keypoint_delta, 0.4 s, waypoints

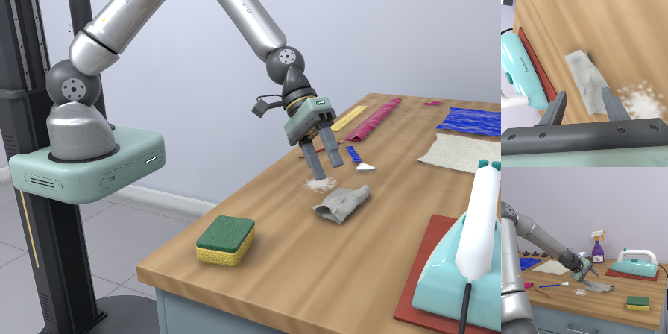R 136 315 802, 31 76 -58, -36 66 66, 55. Camera 379, -1 36 93, 100 2 0

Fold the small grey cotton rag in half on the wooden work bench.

R522450459501531499451539594
